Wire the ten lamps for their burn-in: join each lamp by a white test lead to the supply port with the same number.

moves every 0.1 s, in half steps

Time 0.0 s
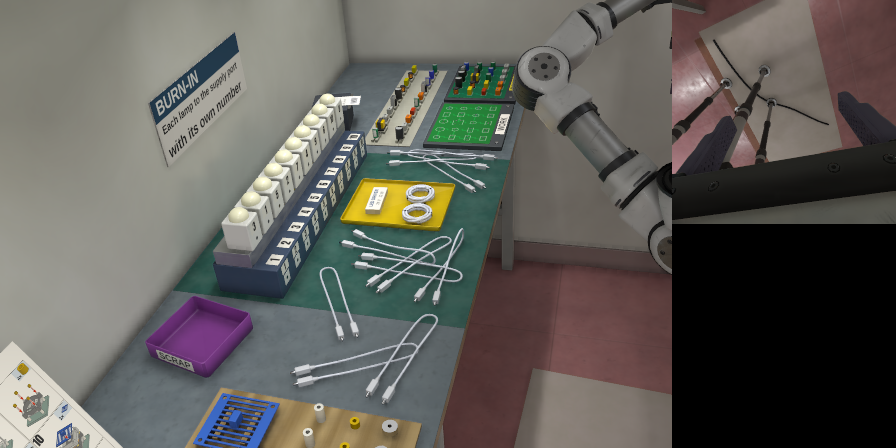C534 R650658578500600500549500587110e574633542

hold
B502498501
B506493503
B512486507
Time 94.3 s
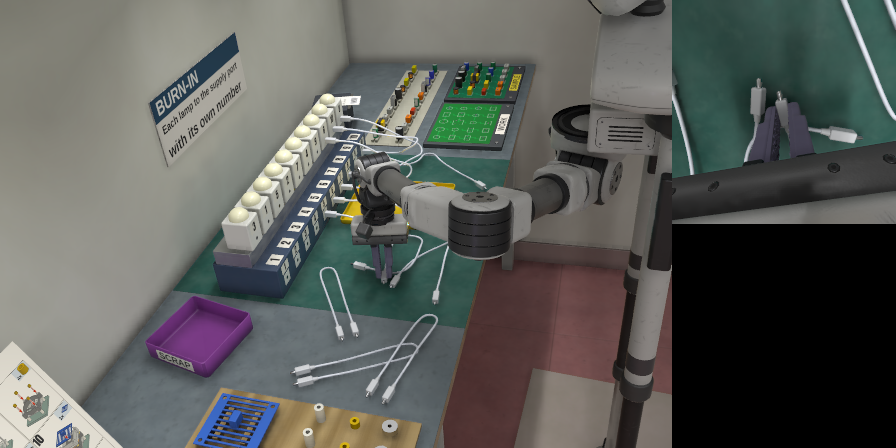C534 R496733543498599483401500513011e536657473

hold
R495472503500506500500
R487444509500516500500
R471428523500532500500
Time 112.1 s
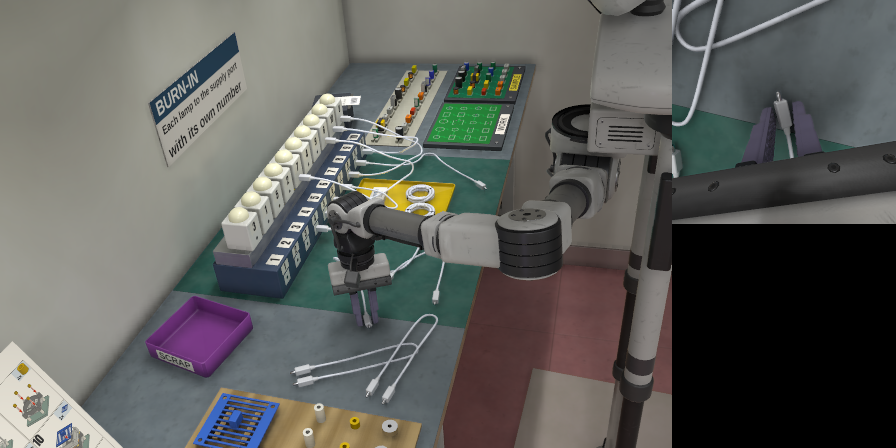C534 R486734509503599483401500486020e552659460

hold
hold
hold
hold
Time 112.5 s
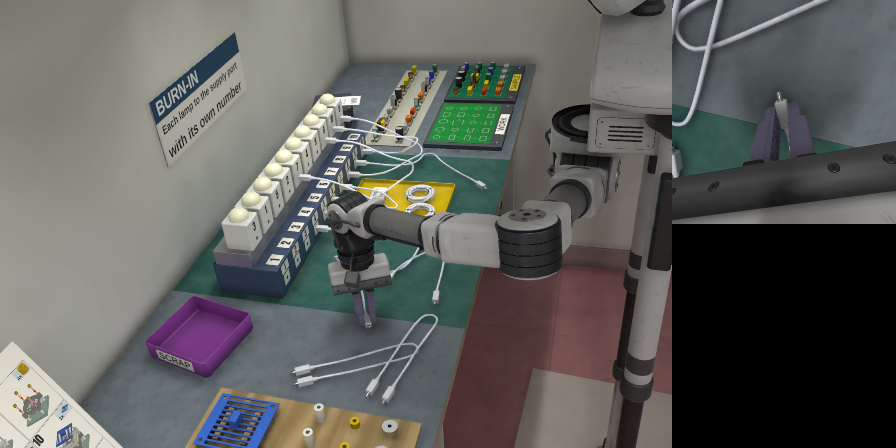C534 R486734509503599483401500486011e552659460

hold
hold
R499472503500506500500
R495444509500514500500e503480505
R490424525498526501500
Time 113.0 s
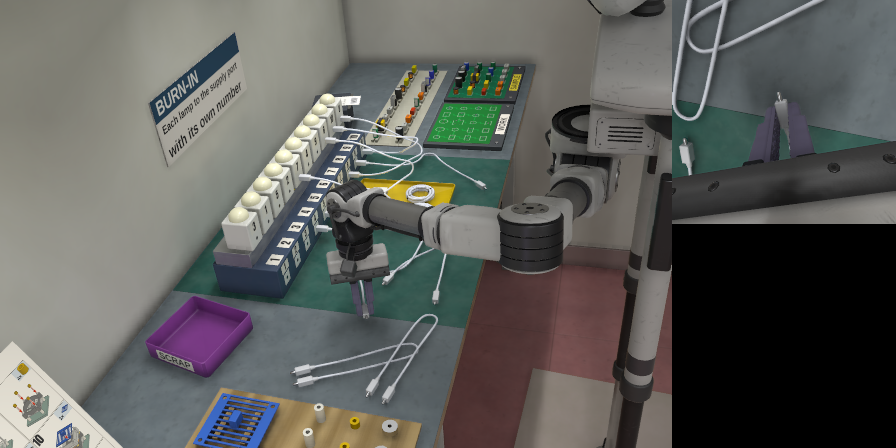C534 R486727511501599483400500493011e552657461

R484418541500536500500
R478414564500548500500
R474416579500558500500
R473424591500564500500
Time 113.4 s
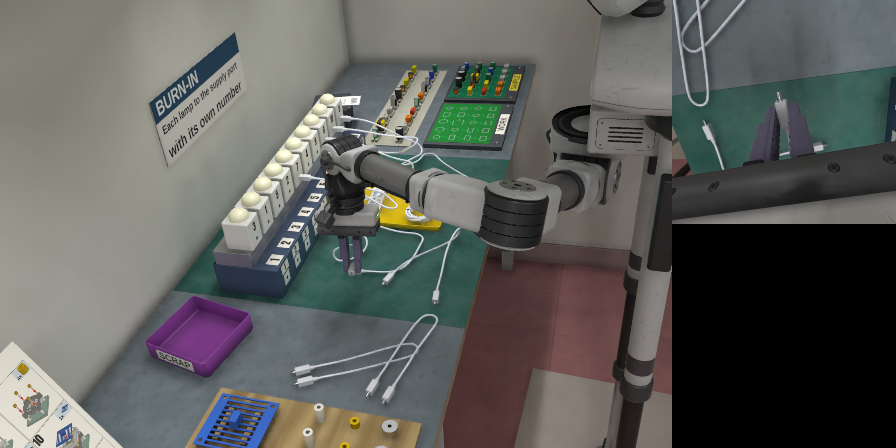C534 R481709524495598484404500529011e547650467

R472432594500564500500
R475446599500564500500
R477460603500564500500
R477474607500564500500
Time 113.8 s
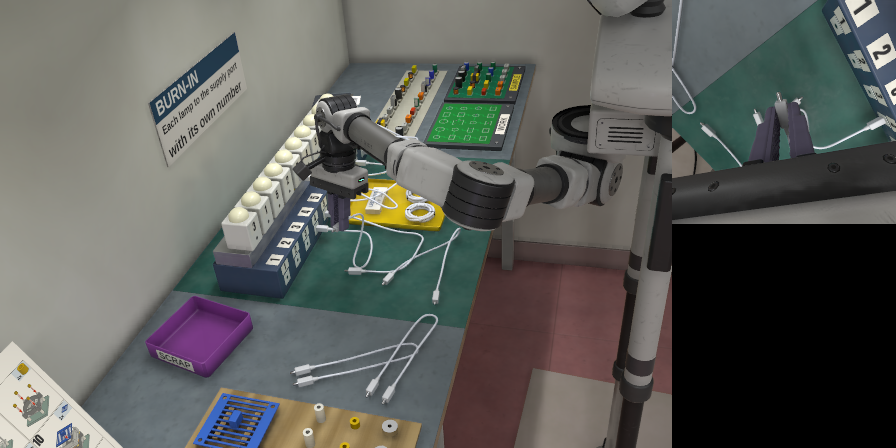C534 R477699545488598487427500568011e536647477

R478482609500562500500
R481486612500562500500
R481486612503564501500
R483488615503564501500
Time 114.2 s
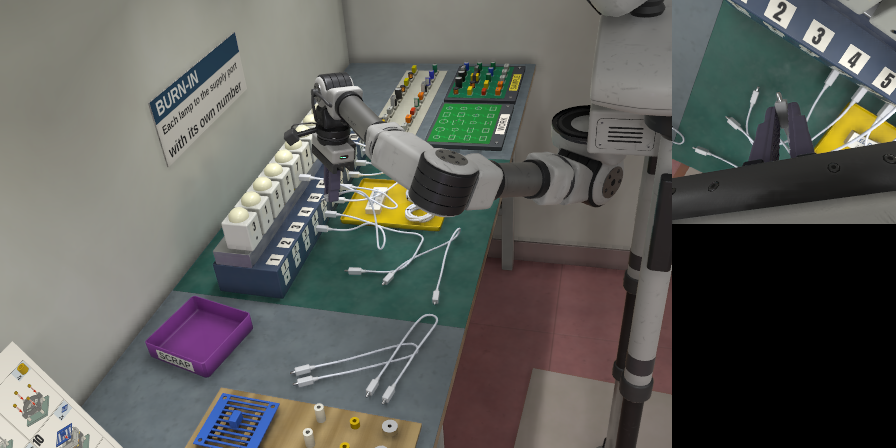C534 R472695571484599495469500595011e522649494

R485492619500562500500
R488498622500560500500
R492502620501556502500
R497506617501550502500
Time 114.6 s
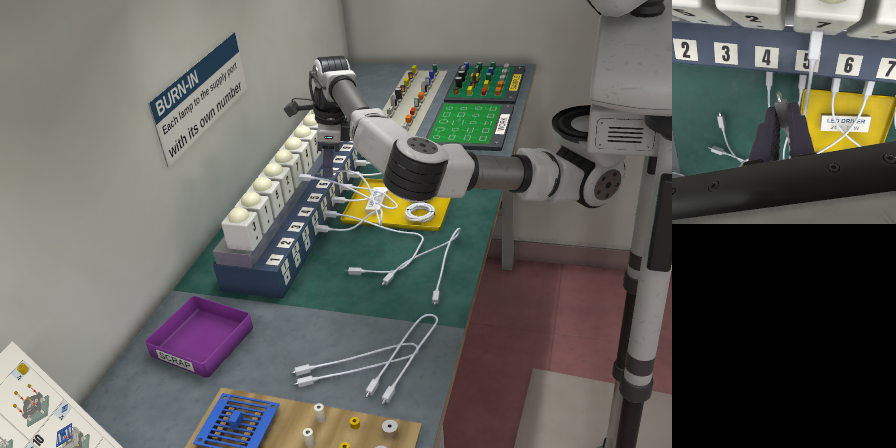C534 R471696593483599501505500600011e515650507

R498510614500546500500
R492520602500538500500
R482528582503530501500
R474534553503516501500
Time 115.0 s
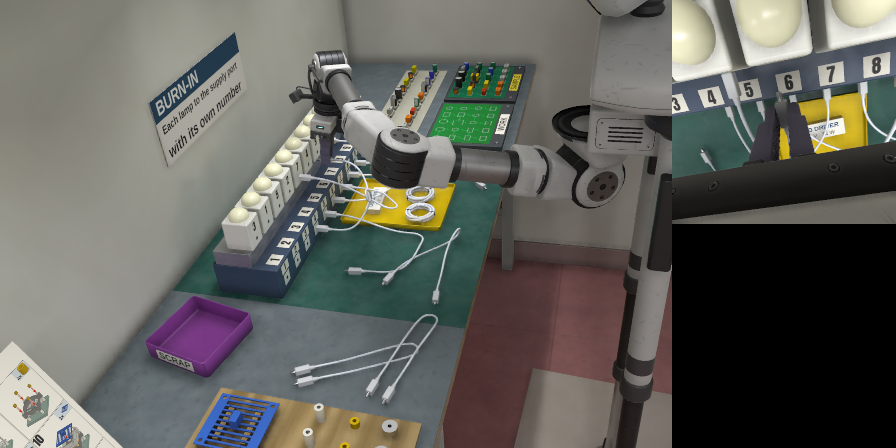C534 R469700612484599505530500595011e510654524

R471536527
R478524511
hold
hold
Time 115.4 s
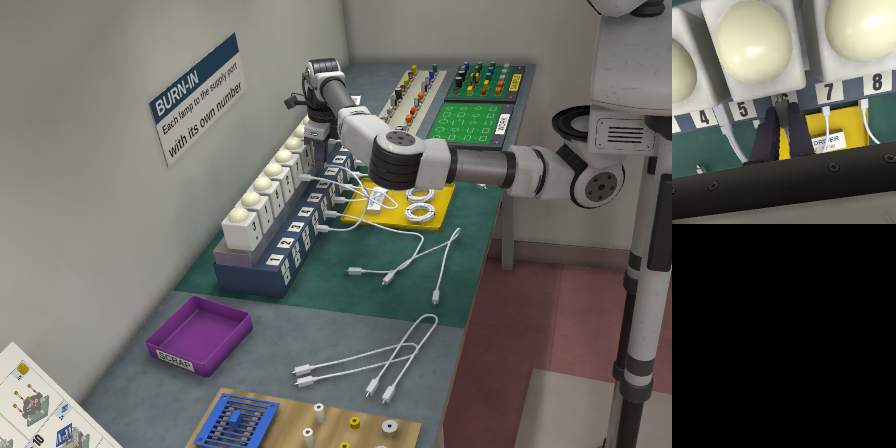C534 R465704615484599505530500595011e508657528

R502500499
R500500500
R496500500
R492498502
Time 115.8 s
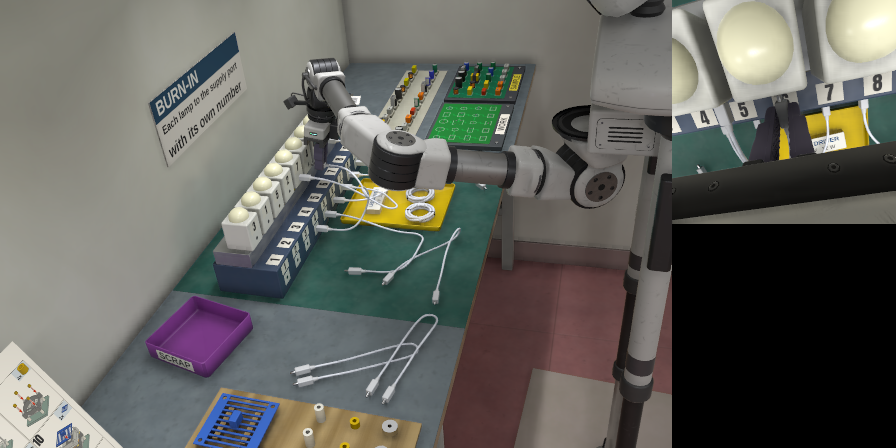C534 R465704615484599505530500595011e508657528

R490500503
R490500503
R487500502
R486500503
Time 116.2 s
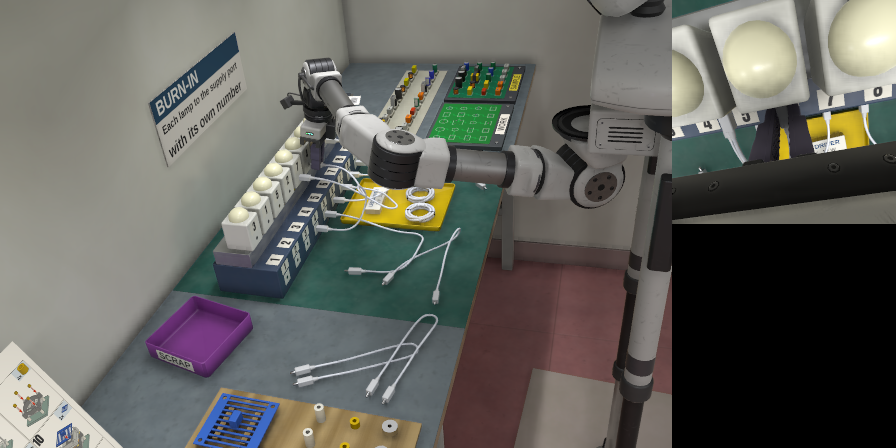C534 R463704615484599505531500595011e508657530

R482500504
R480500505
R480500505
R484500503
